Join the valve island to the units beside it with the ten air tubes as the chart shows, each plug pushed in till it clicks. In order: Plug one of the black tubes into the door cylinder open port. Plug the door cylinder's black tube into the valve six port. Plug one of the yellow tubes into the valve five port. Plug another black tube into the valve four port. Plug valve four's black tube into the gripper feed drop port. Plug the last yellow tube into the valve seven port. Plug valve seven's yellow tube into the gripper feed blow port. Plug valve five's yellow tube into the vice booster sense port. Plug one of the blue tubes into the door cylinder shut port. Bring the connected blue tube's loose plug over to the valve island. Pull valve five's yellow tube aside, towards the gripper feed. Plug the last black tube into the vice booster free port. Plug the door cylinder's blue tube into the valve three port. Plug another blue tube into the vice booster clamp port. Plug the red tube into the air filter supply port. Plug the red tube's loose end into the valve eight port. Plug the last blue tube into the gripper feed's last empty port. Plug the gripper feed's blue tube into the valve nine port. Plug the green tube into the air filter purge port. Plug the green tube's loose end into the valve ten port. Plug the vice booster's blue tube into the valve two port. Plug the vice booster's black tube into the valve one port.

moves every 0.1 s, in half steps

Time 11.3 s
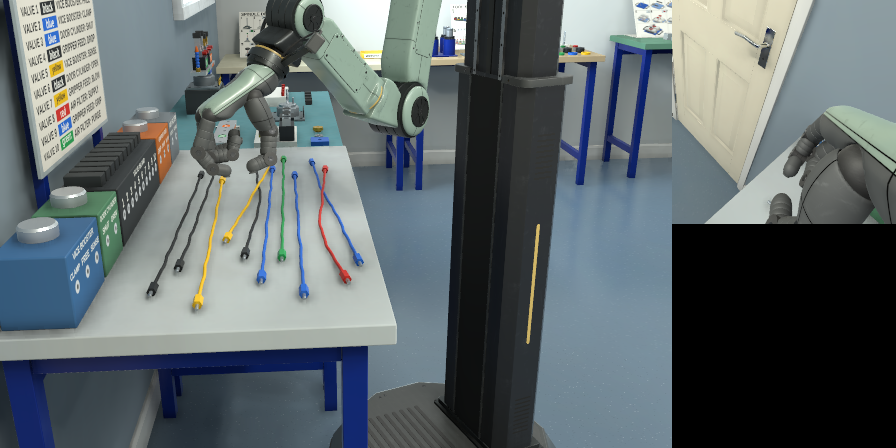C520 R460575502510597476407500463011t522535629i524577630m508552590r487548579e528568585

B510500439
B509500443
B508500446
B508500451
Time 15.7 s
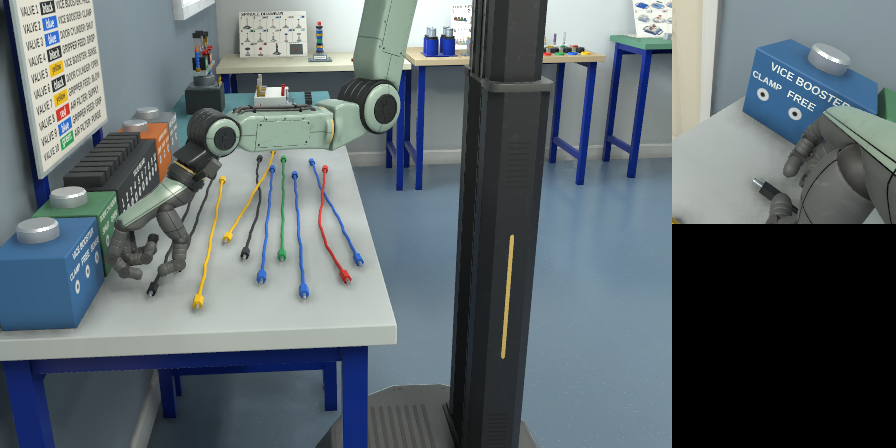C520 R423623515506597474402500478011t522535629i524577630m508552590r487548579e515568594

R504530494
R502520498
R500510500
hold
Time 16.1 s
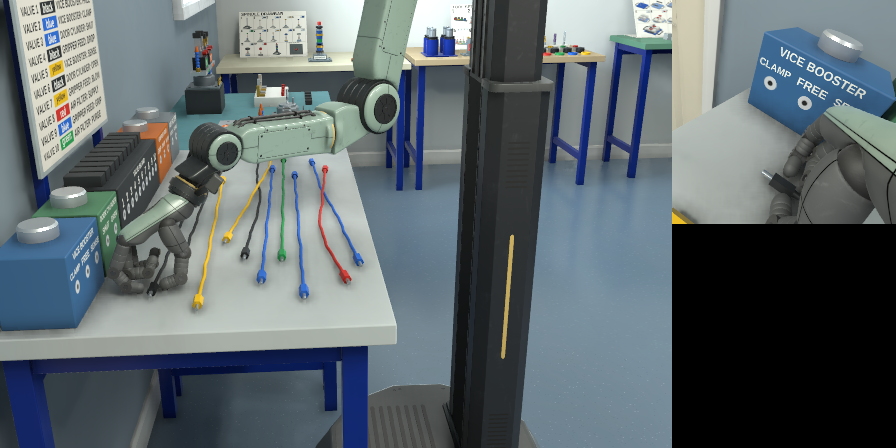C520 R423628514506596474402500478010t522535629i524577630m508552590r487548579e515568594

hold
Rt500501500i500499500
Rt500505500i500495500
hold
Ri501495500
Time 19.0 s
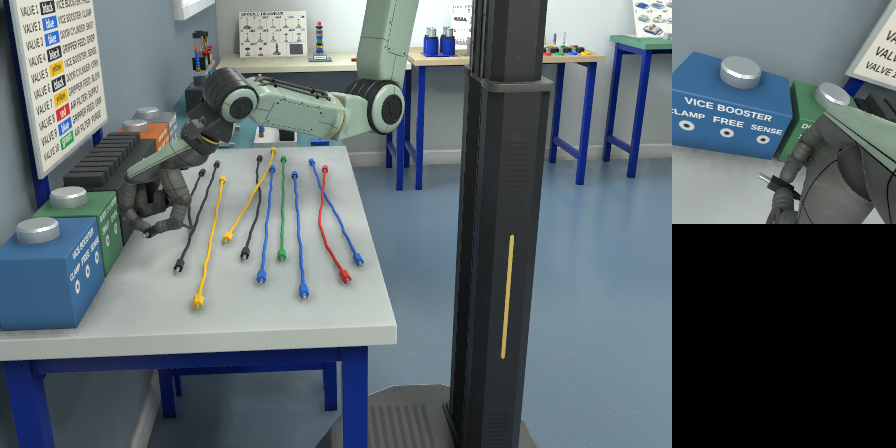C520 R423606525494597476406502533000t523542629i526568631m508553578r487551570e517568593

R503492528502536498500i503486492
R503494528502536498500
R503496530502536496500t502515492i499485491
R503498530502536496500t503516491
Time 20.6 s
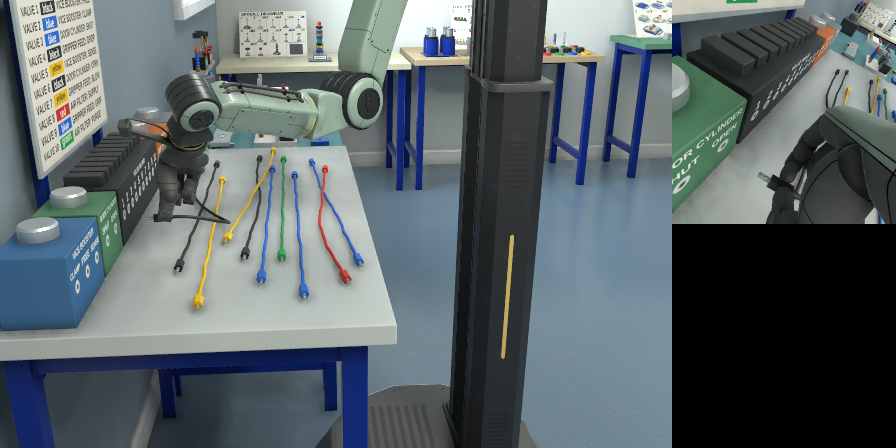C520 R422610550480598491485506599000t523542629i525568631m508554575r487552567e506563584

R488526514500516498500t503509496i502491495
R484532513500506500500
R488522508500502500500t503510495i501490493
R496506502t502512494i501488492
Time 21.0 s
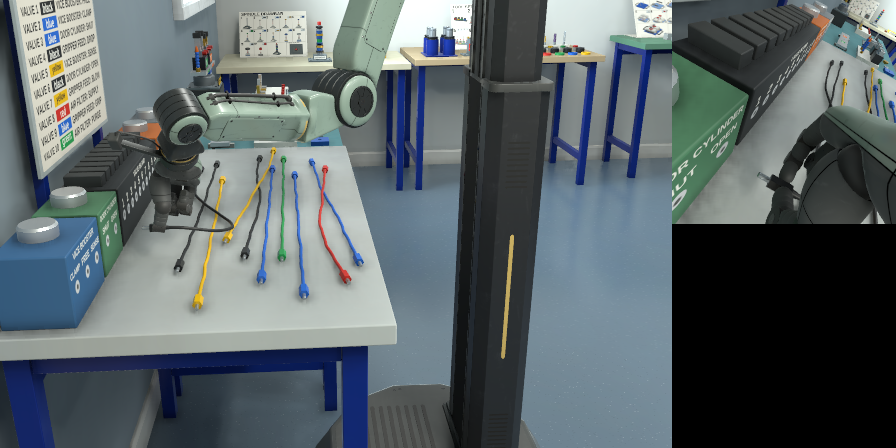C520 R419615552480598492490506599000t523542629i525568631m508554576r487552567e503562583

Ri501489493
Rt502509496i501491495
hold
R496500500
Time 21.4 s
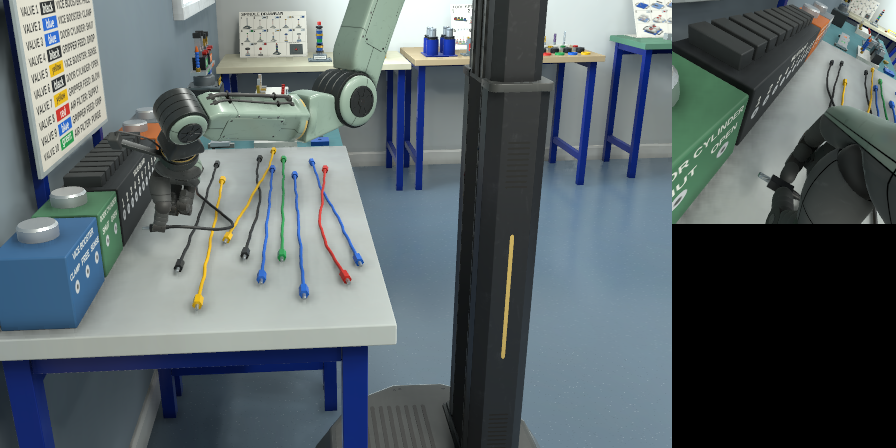C520 R419615552480598492490506599000t523542629i524568631m508554576r487552567e503562583

R480500501500500502500
R462500503
R456500503500500502500
R462502503500500502500t502510495i502490494r500500501
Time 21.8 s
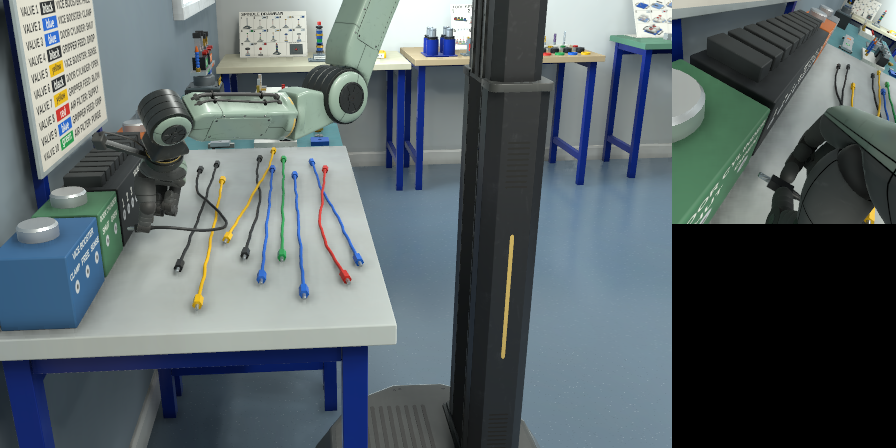C520 R412615553479597492490506599000t523542629i524568631m508554576r487552567e498560581

R480500501t503512494i503488493
Ri502489493
Rt502509496i501491494
R500500500500500502500
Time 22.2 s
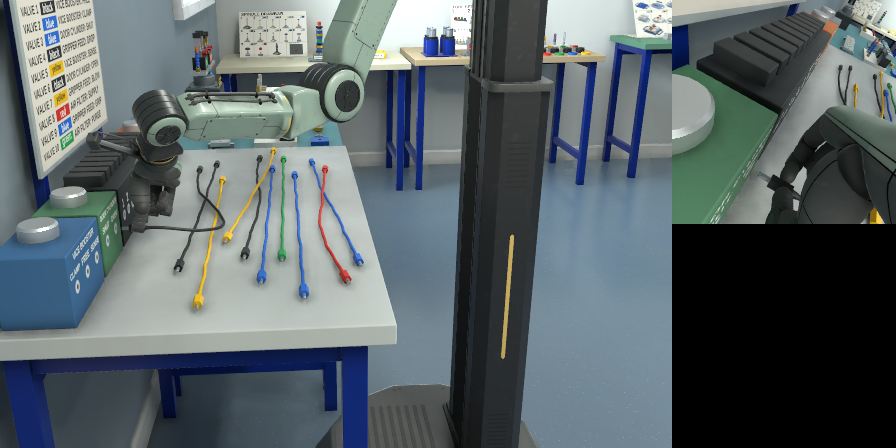C520 R410615553479597492490506599000t523542629i524568631m508554576r487552567e497559581

Ri502491495
R500500500
hold
R494500500
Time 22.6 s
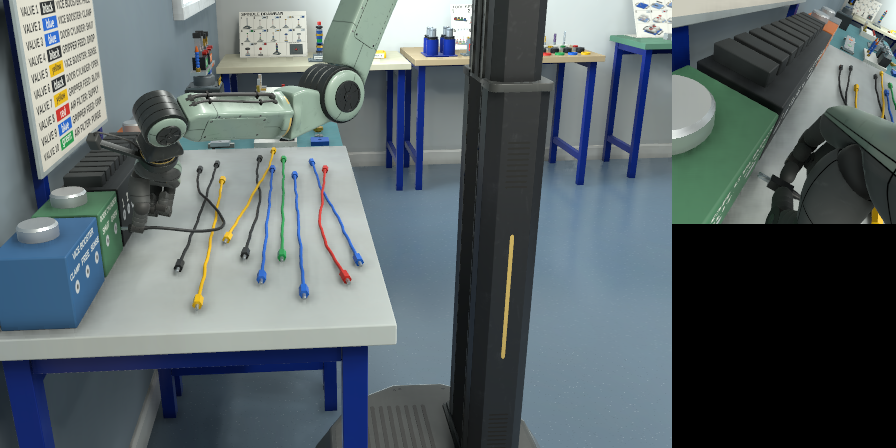C520 R409615553478597492490506599000t523542629i525568631m508554576r487552567e497559581

R488500500
R486498500
R488500500
R488500500
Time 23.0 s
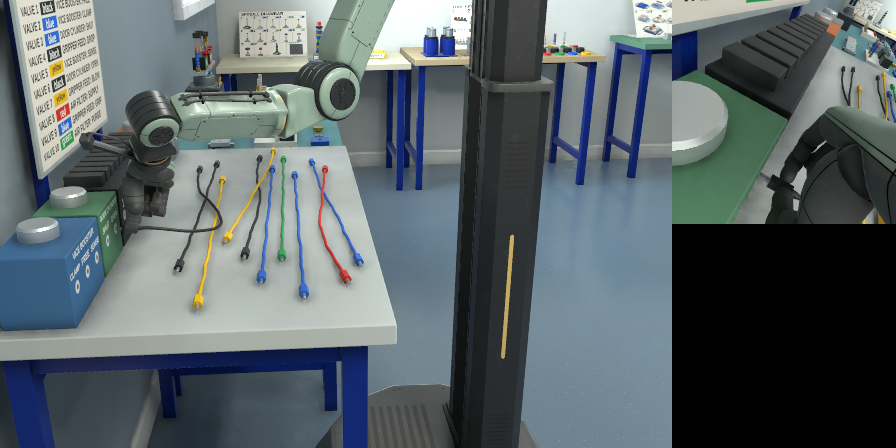C520 R406615553478597492490506599000t523542629i525568631m508554576r487552567e495558580

R488500500
Ri502490494
Rt503512495i502488493
Rt503514493i502486491
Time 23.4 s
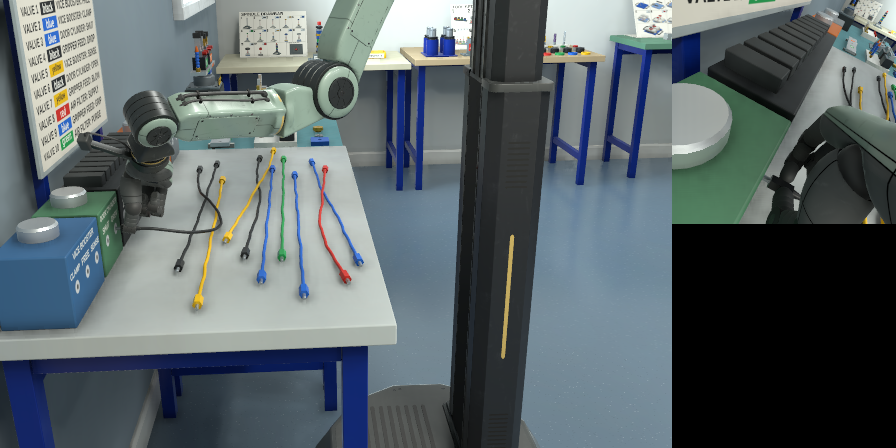C520 R406615553478597492490506599000t523542629i525568631m508554576r487552567e494557579

Rt504516492i503484490
Rt504518491i504483489
Rt504520489i504481487
R494498500
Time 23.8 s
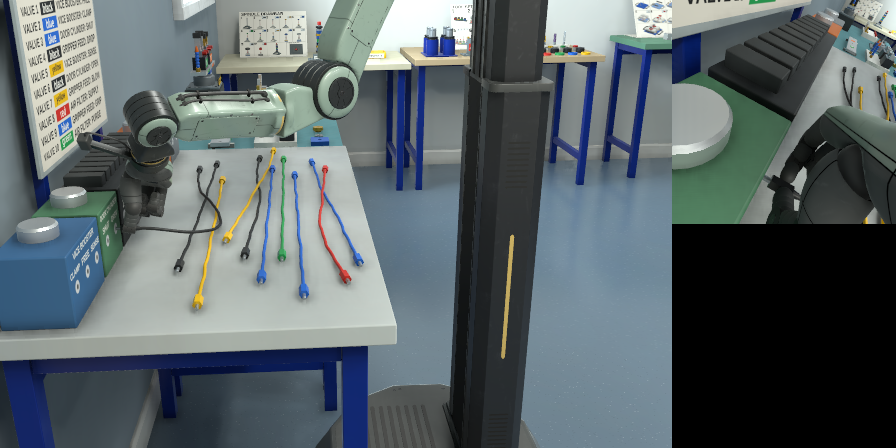C520 R406615553478597492490506599000t523542629i525568631m508554576r487552567e494557579

R492498500
hold
R492500500
hold
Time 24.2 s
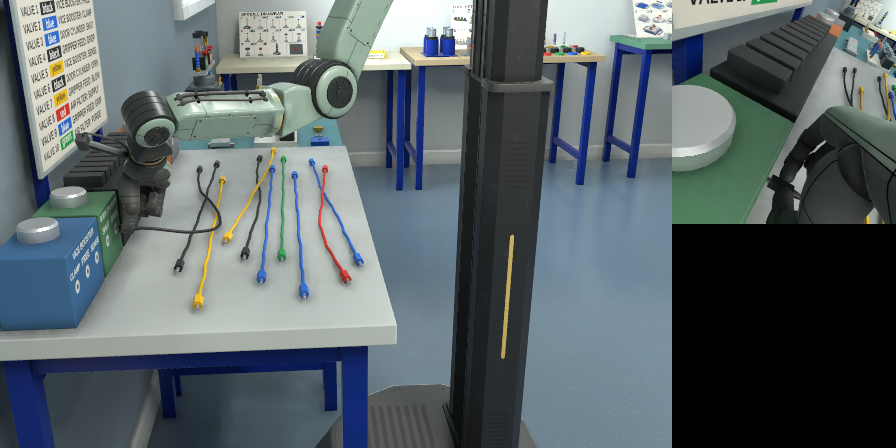C520 R405615553478597492490506599000t523542628i525568631m508554576r487552567e493557579

hold
hold
hold
R492500500t503515493i502485491
Rt501505498i501495497
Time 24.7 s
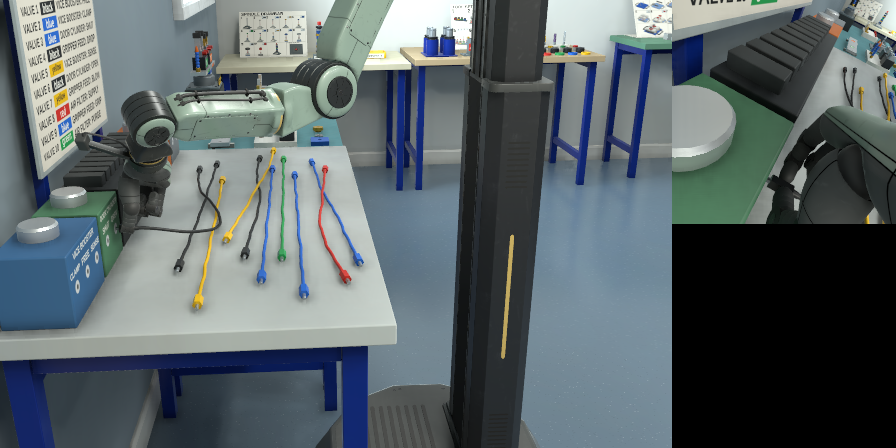C520 R405615553478597492490506599000t523542629i526568631m508554576r487552567e493557579

Rt500499500i499500500
hold
Rt501499500i499501500
Rt500499500i499502500
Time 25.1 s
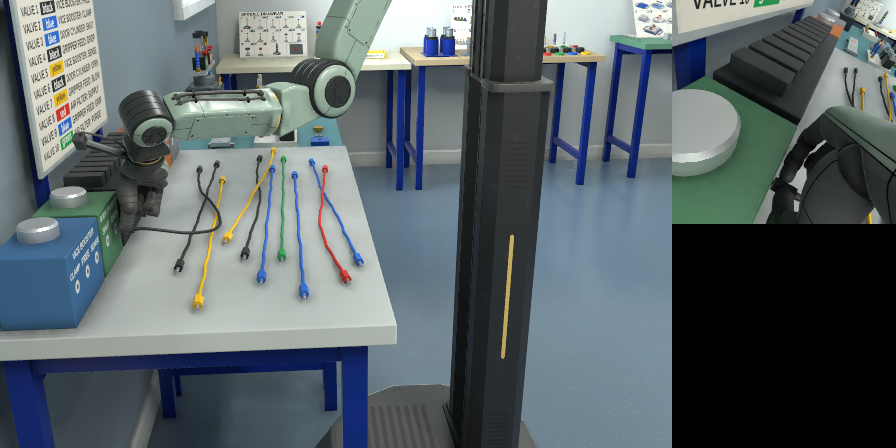C520 R404615553478597492490506599001t522541629i525569631m508554576r487552567e493556579

Rt500496500i499504500
R500500500t500493500i499508499m500499504r500499503
Ri499506499m500498508r500499506
Rt500498500m500498509r500499506
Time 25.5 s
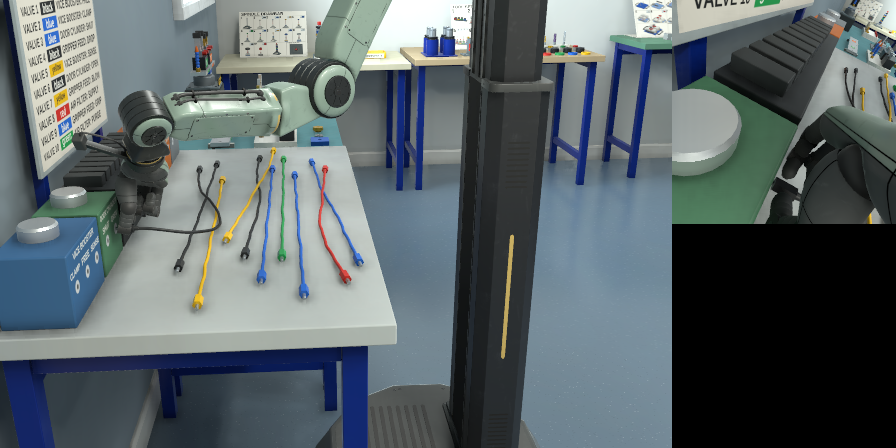C520 R404615553478597492490506599010t522535628i524576630m508553579r487551570e492556579

R504500500t500502500i499500500m500499508r500499507
R522502501500506498500m500500506r500499506
R538504499498510496500r500498505
R530502499m500501502
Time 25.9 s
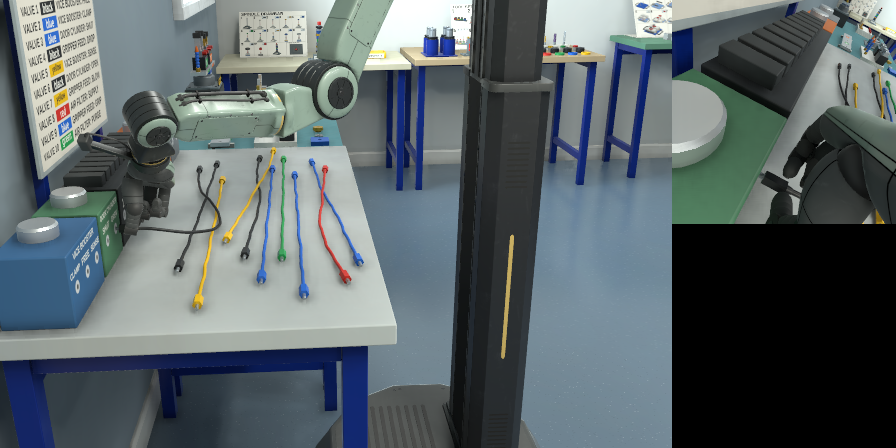C520 R408616553479597492494507600008t522537628i523576631m508552588r487549578e494557579

R512500500500502498500
R500500500m500500501
Ri500498500
Rt500504500i501495500
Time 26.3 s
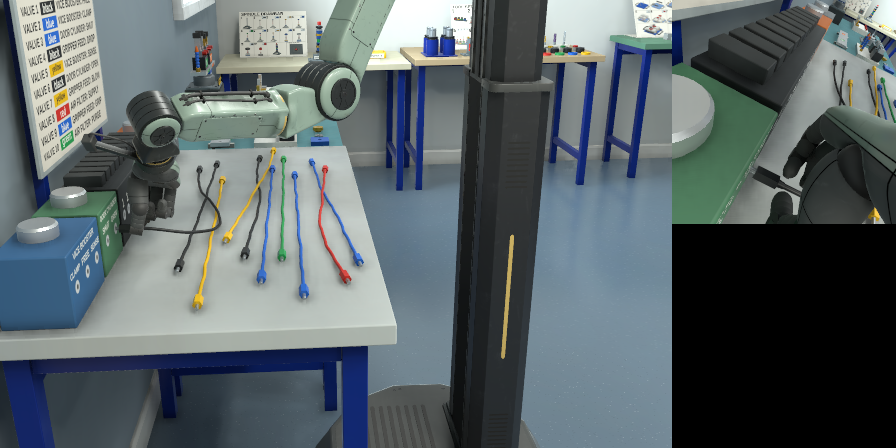C520 R410616553480598492495507600008t522537628i524576631m508552589r487548579e495558579

hold
Ri501495500
Ri500495500
Rt500502500i500495500
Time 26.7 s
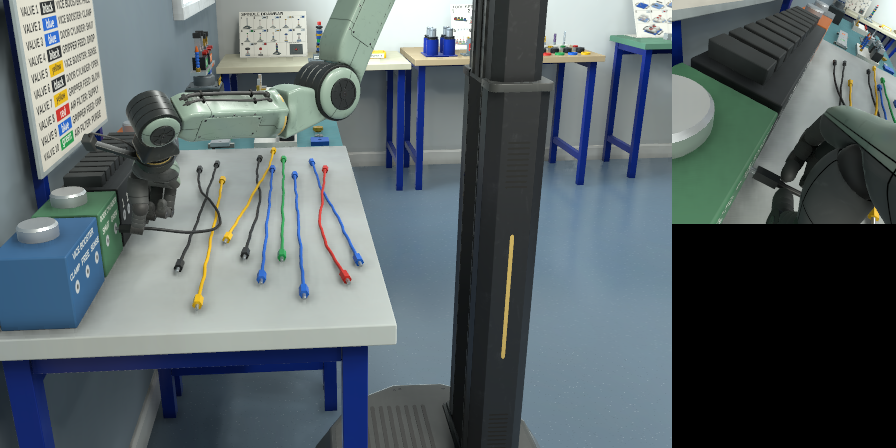C520 R410616553480598492495507600001t522541629i525570631m508552589r487548579e495558579

Rt500503500i500495500
Rt500504500i501495500
Rt500504500i500500499
Rt500504500i500501500
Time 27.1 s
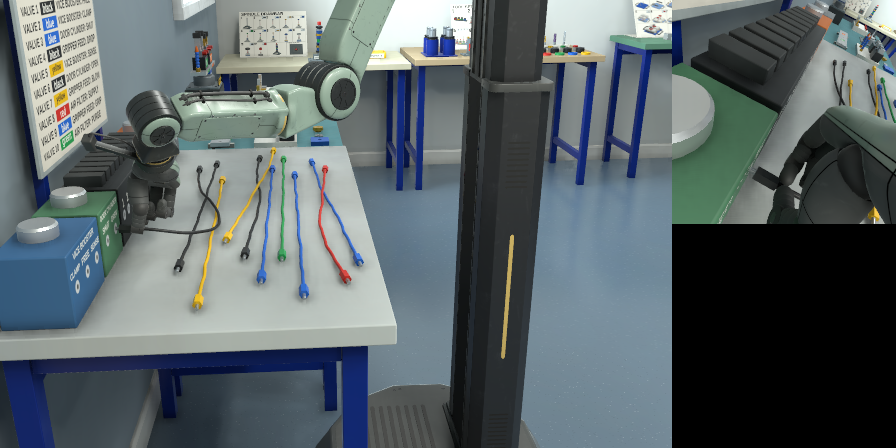C520 R410616553480598492495507600000t522544629i525566631m508552589r487548579e495558579

Rt501503498i501495498
Rt500502498i501494498m500500498r500500499
R498500500m500500497r500500498
R488498500t500503498r500500497
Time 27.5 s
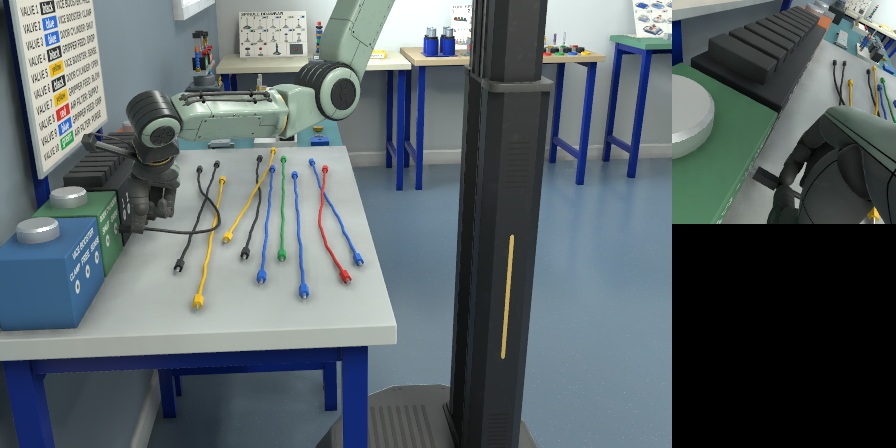C520 R410616553480598492495507600000t522544629i525565631m508552588r487548578e495558579

R476494497m500500498
R470490493
R464488489
R468492493
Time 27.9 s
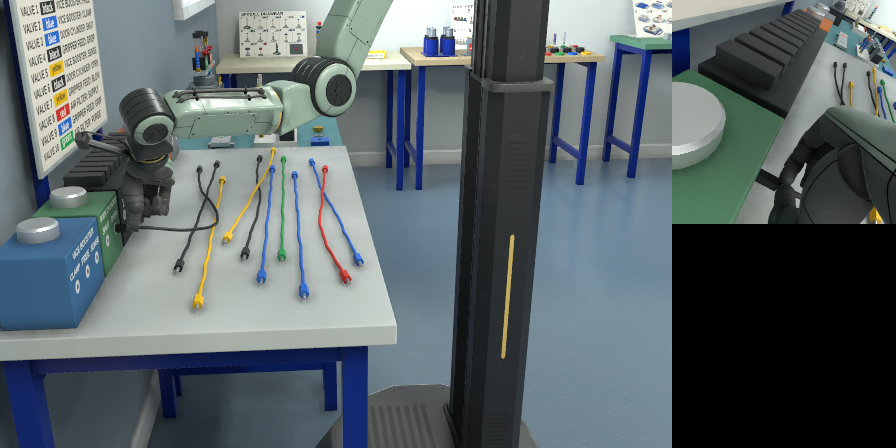C520 R408615552481598493495506600000t522546628i525566631m508552586r487548576e492556578

R468490495m500500499
R466492503i501494497
R466494507
R468500505i501494497
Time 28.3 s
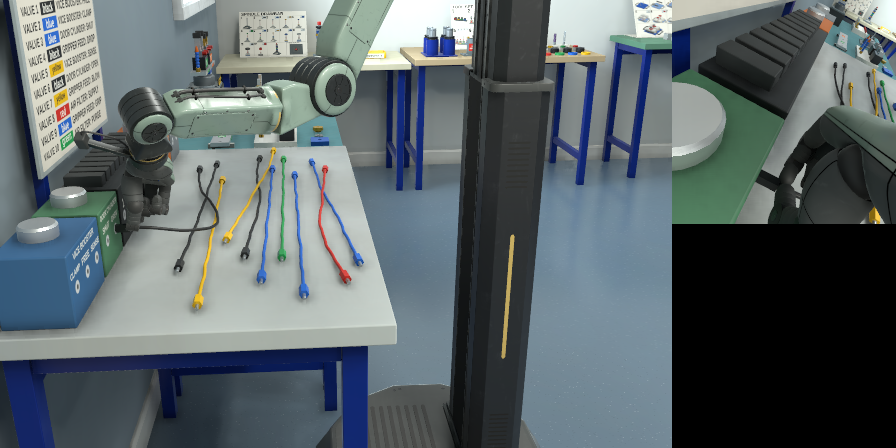C520 R408615553481598493495506600000t522545628i525565632m508552585r487548576e492556578

R474504503t500503499i501494497r500501499
R488504500t501504499i501494497m500500499
R504504498t501506498i501493497r500501499
R506504498
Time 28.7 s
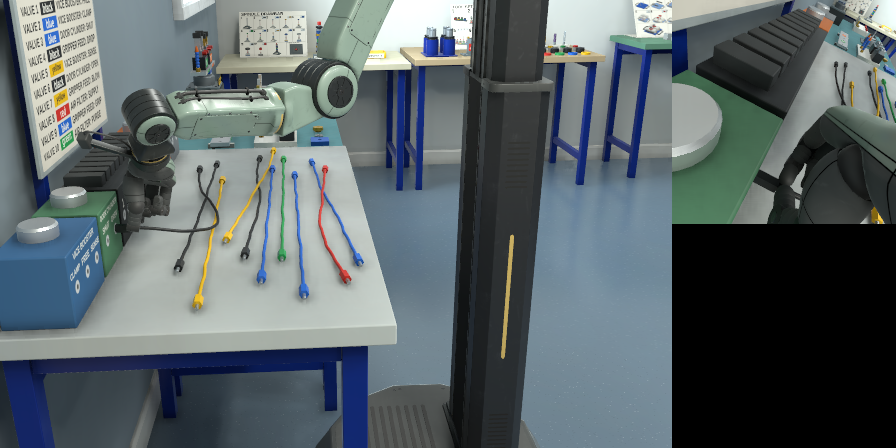C520 R408615553479598492495507600000t522544628i525564631m508552584r487549575e494557579

Rt501507497i502492496m500500499r500500499
hold
R504502498t501509496i502491495m500500499r500500498
hold
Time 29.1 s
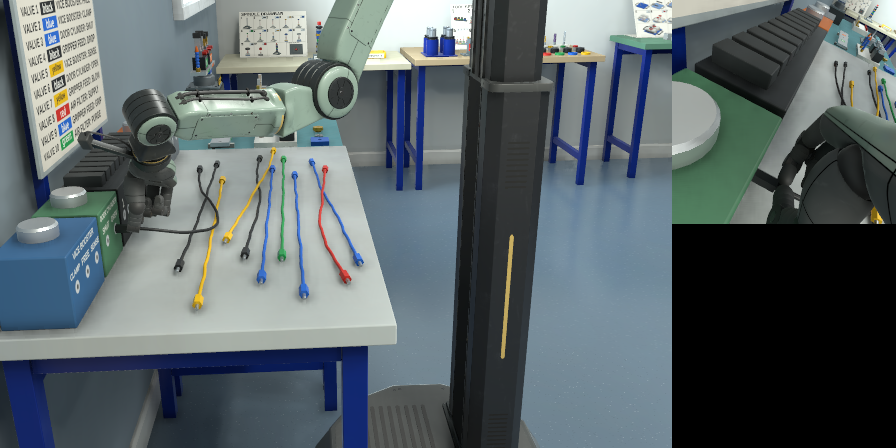C520 R408615553479598492495507600000t523544629i526564632m508552583r487549574e494557579

Rt500506497i500495496m500500501r500500501
Rt500499499i500503498m500500504r500499504
Rt500495500i499509499m499500506r500499506
R502500500t499494501i498510500
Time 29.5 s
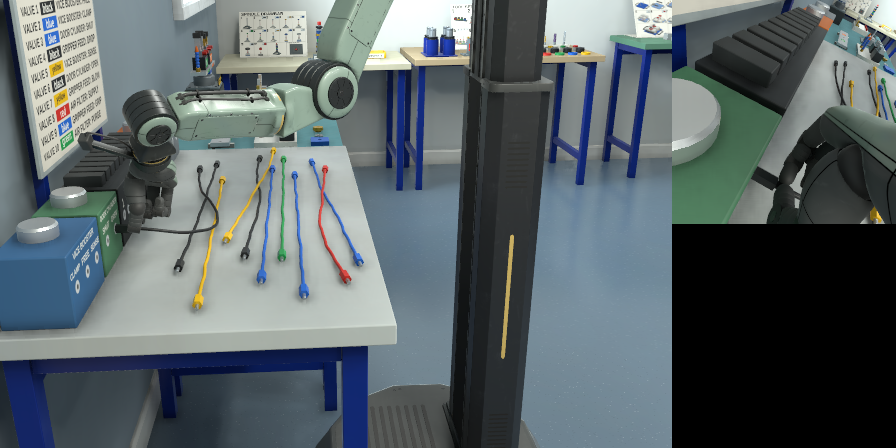C520 R408615552480598492495507600000t523545628i525565630m508552586r487549576e494557579

Rt499495501
Ri499503500
hold
R502496502
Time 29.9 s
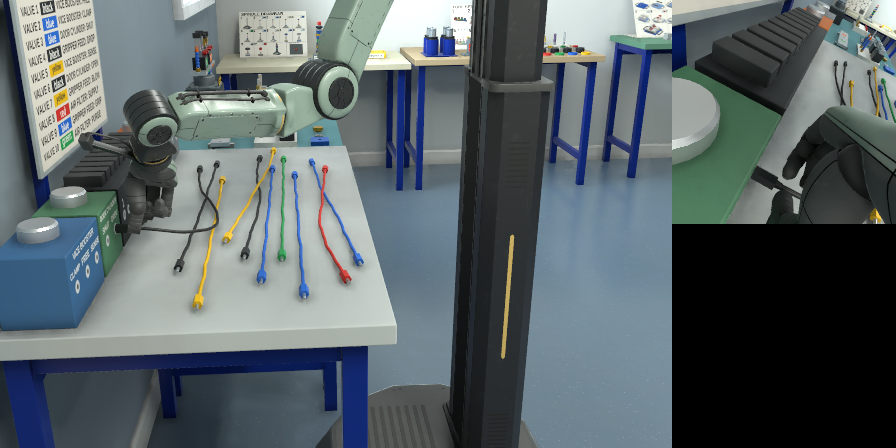C520 R409615552480598492495507600005t522539629i524574630m508552589r487548579e494557579

R510480504
R518462513500502502500
R521454539498510504500
R522458571498518506500t501499500i500501500
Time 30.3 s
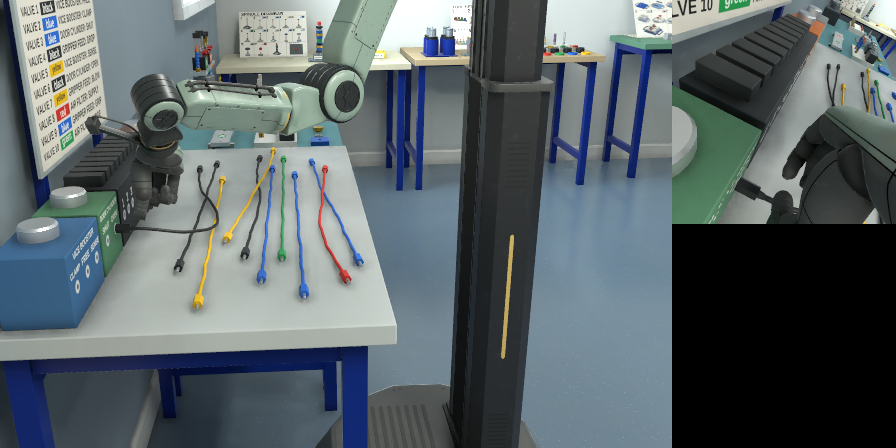C520 R412608556478597492498508600006t522539629i524574630m508552589r487548579e497560582

R515472593496522508500t500497500i499503500
R507488602496524510500
R502498606498526510500
R503500604500526508500t500499500i500501500
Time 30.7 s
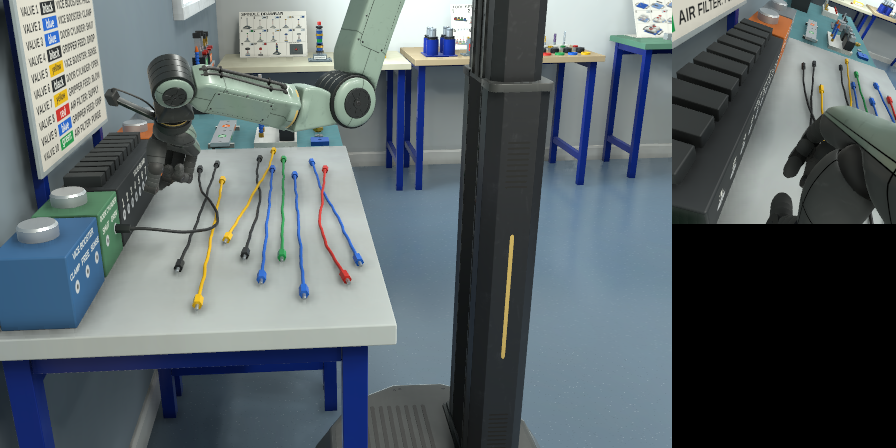C520 R413604578470595493515512598010t522536629i523577630m507552589r487548579e503564592

R503500602500526506500
R503500604500528504500
R501500604502530504500
R501502604502530504500
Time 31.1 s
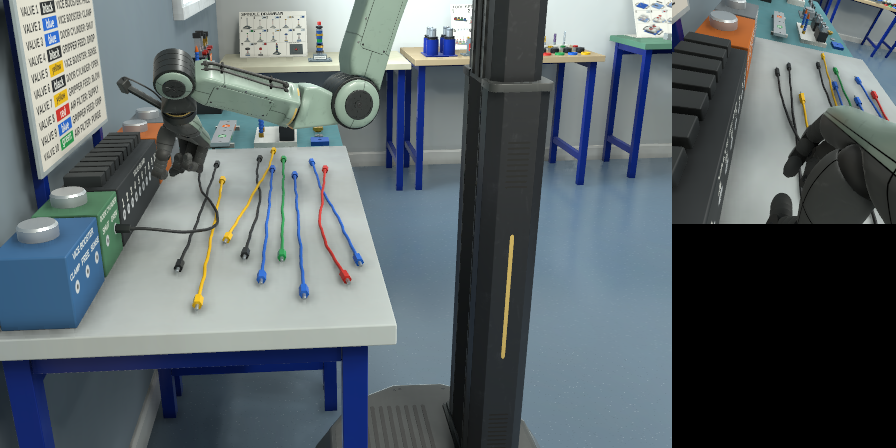C520 R414604601466594499534513593010t522536629i523578631m507552589r487548579e506566600

R501502604502528502500
R501500602502528502500
R499498602502530502500
R499500602502532502500
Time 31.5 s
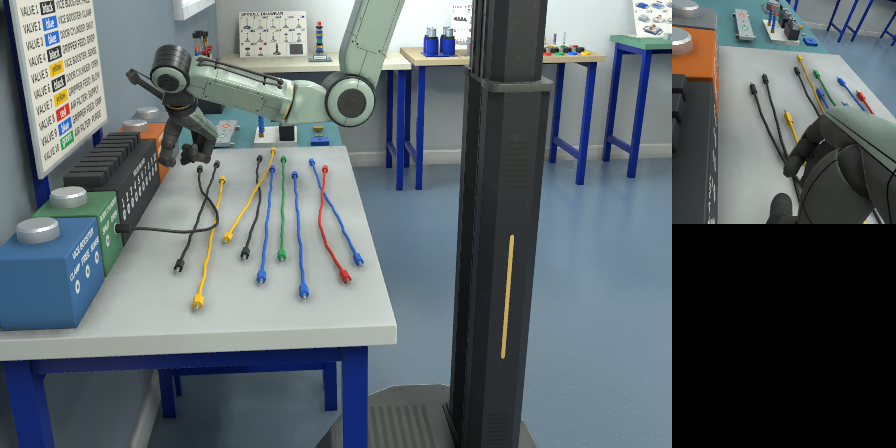C520 R414604624465593507553514584010t522536629i523578631m507552589r487548579e504566605

R499500602502532500500
R501500602502530500500
R501500604500530500500
R501500604500532500500
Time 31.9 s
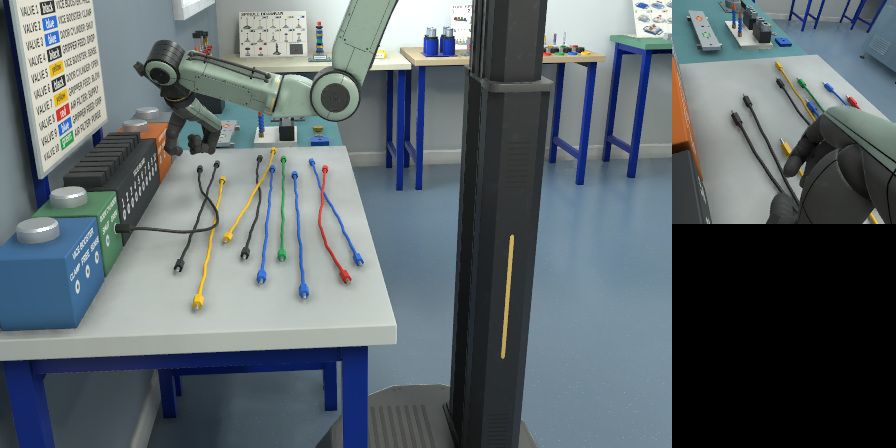C520 R414605647467593514571515569010t522536629i523578631m507552589r487548579e498564611

R499500602502532498500
R499504600500532496500
R497508596498534494500
R497514588498534490500
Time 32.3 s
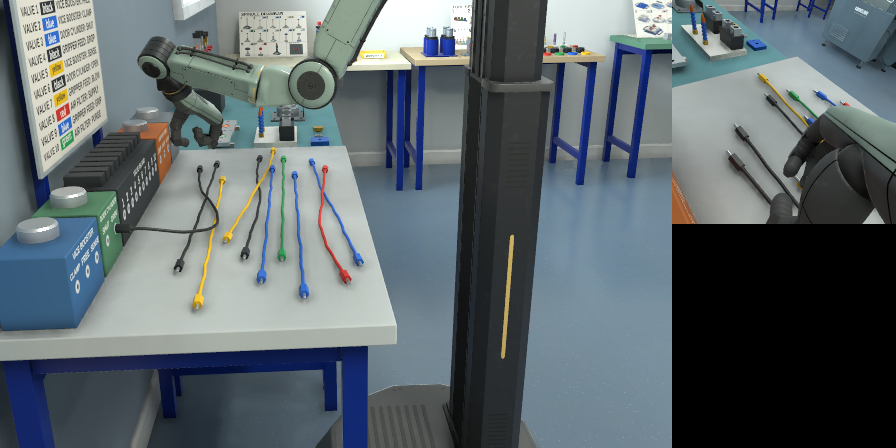C520 R414606669474594521586513549010t522536629i523578631m507552589r487548579e487559620

R498522572496530488500
R498530556496526490500
R501536538498518494500
R501540522500510498500
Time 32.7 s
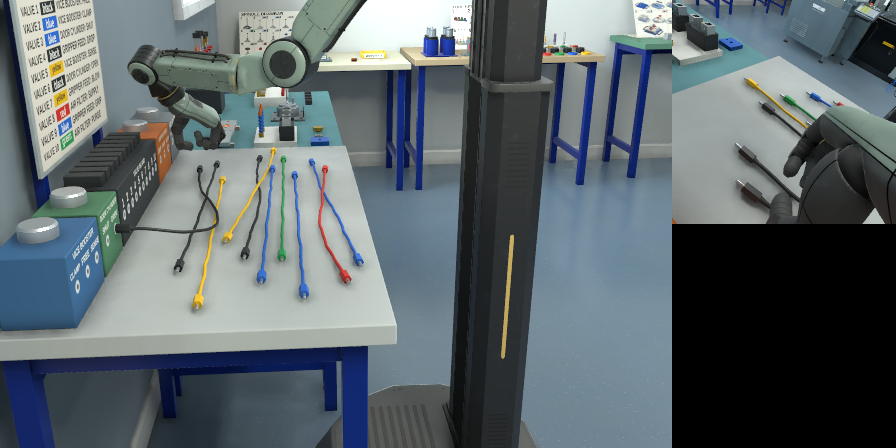C520 R414613682485596522595507531010t522536629i523578631m507552589r487548579e476550629

R502526510
R500508502
hold
R500500498
R500502500
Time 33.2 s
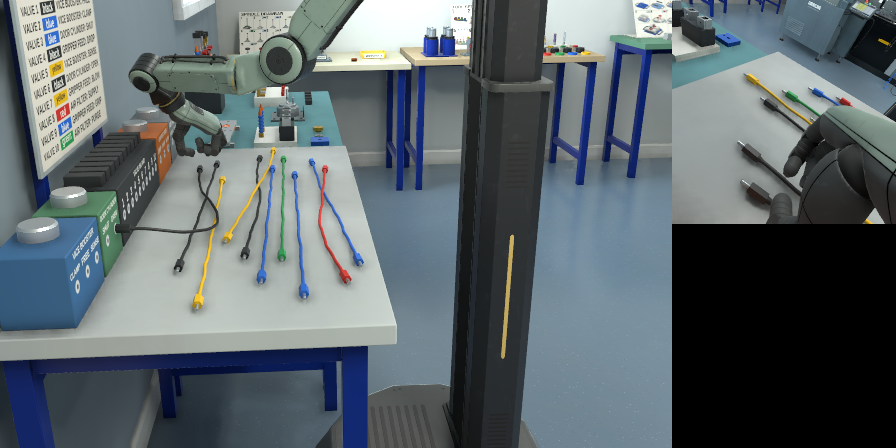C520 R414616684486596523595507529010t522536629i523578631m507552589r487548579e475549630

R498518508
R493534518500498500500
R493540520
R496536514502498500500
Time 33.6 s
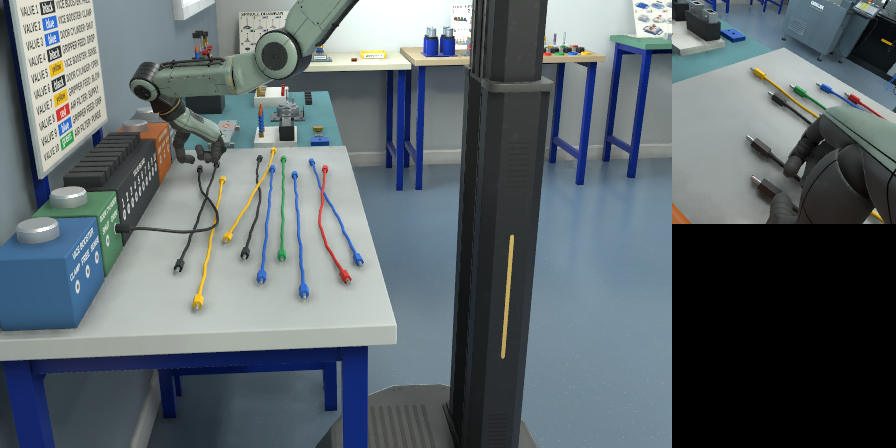C520 R413622687486596523595507530010t522536629i523578631m507552589r487548579e472546632

R498530506
R498520500
R500510500
hold
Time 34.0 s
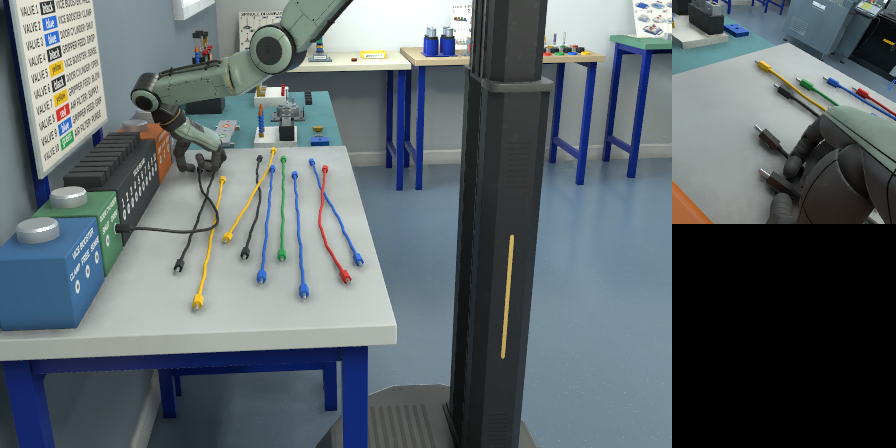C520 R413627687486596524595506531010t522536629i524578630m507552589r487548579e470544633

R500502500
Rt500503500i500497500
Rt500505500i500495500
hold
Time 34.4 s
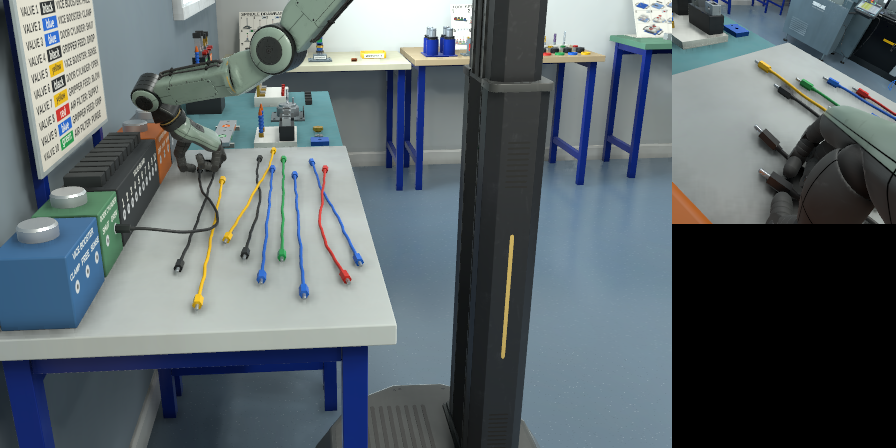C520 R413627687486596524595506531008t522537629i524577630m507552589r487548579e470544633

Ri500495500
Ri500495500
Ri501495500
Rt500502500i501495500
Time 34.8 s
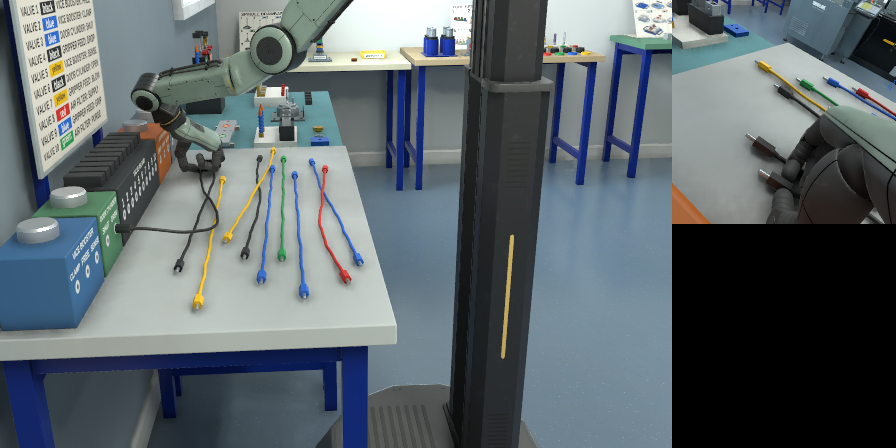C520 R413627687486596524595506531002t522540629i524571631m507552589r487548579e470544633

Rt500500499i500501500
Rt500502499i500498499
Rt500504498i500496498m500500497r500500497
R500494500m501500496r500500496
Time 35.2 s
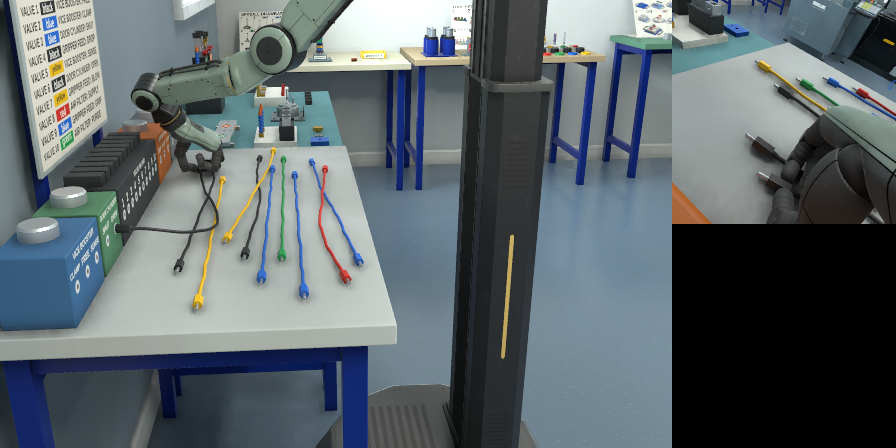C520 R413627687486596524595506531000t522541628i524569630m507552589r487549579e470544633

R500480500
R500464500t501504498i501496498m500500496r500500497
R500452500t501505498i501495498m500500496r500500497
R500456500m500500496r500500497
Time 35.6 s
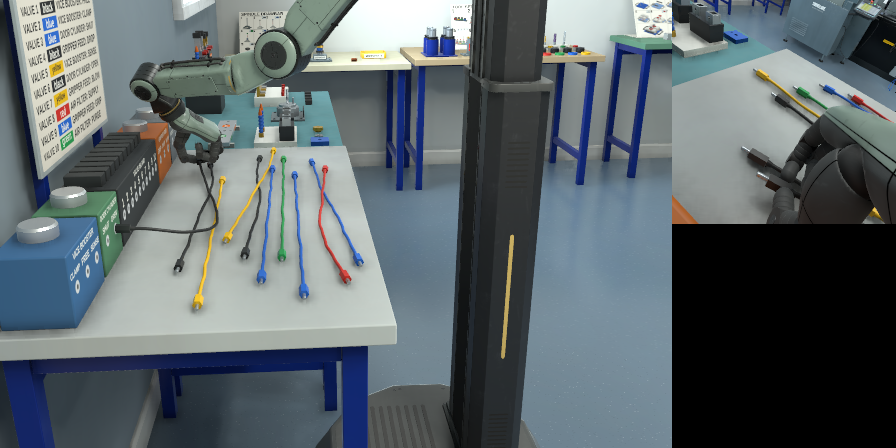C520 R413620687485596523595507531000t522542628i525569630m508552583r487549574e472547632

R500476500t501506498i501494498m500500496r500501497
Ri501494497m500500496r500501497
Rt501504498i501496498r500501497
Rt500502499i500498499m500501498r500501498
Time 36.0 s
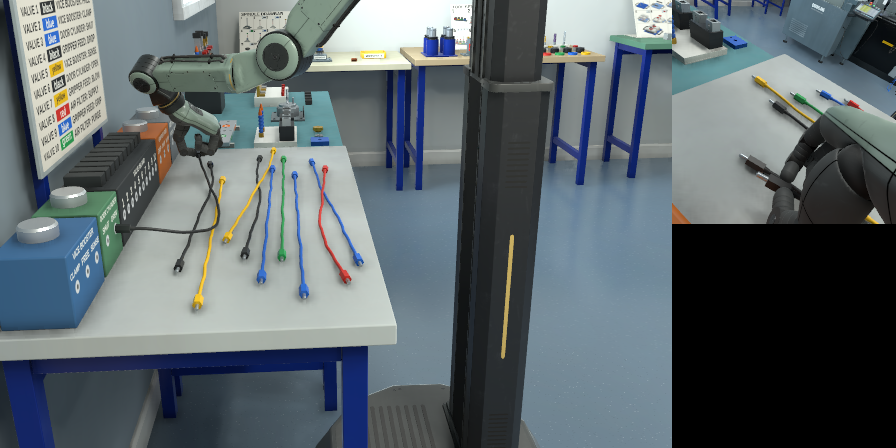C520 R413617687486596523595507531000t522542629i525569631m508552578r487550570e473547632

R500486494500496500500t501504498i501496498m500501500r500501500
R501458482500488500500t501507497i501493496
R501438474500482502500t501509496i501491495m500501500r500501499
R503432472502476504500t501510495m500500499
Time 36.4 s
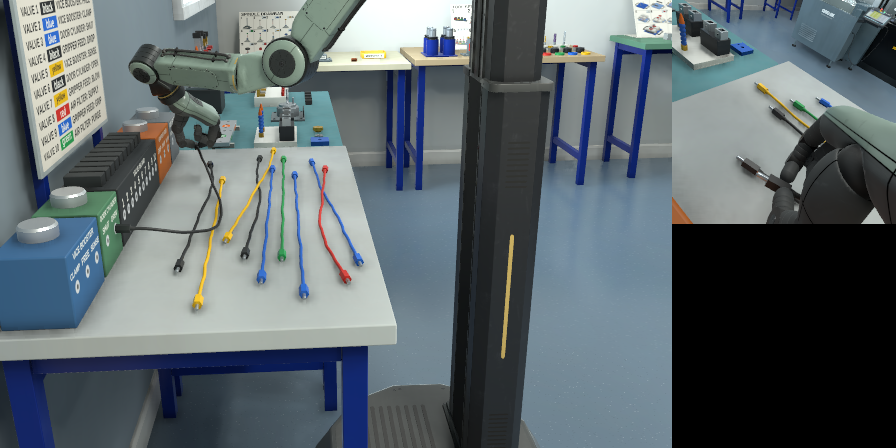C520 R413609684483596522592507538000t522542629i524568631m508553578r487551570e477551629

R503434472504470506500t501512494i502489494
R503436472506468508500
R503432470508466508500t502513494i503488493m500500501r500500501
R503428468510464506500
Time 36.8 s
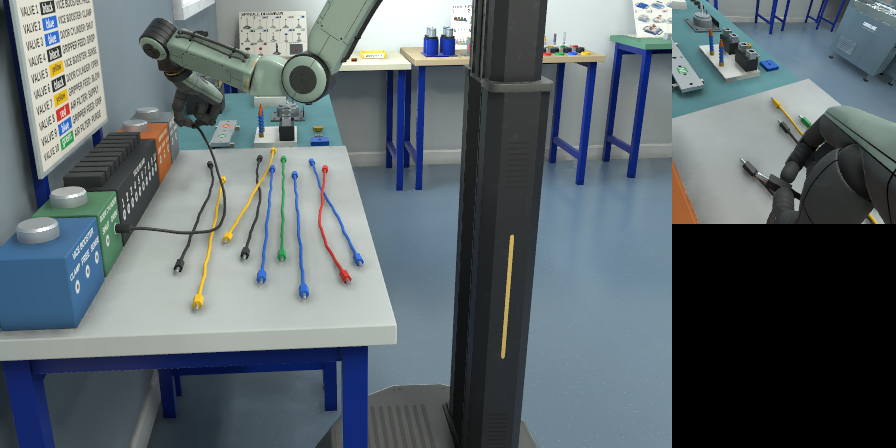C520 R413594678472594520580511560000t522542629i525568631m508553577r487551569e487559623

R503426462510464506500i503487493r500499501
R506434448510464504500t501514493i501486492m500500501
R508444432510464502500
R509460416508464502500t502515492i500486491
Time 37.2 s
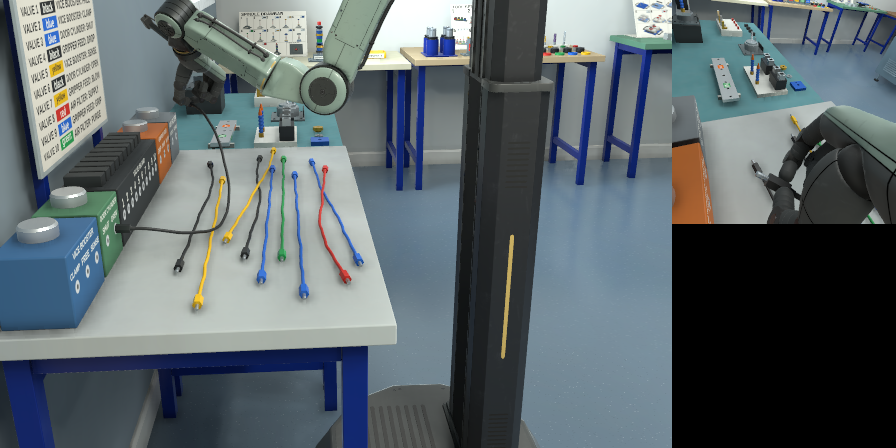C520 R414579667464591518560508580000t522542629i525568631m508553579r487550570e496563616

R511474404506462500500
R513488396504462500500t503516491i503484490
R514500394502464498500
R511514396500466494500
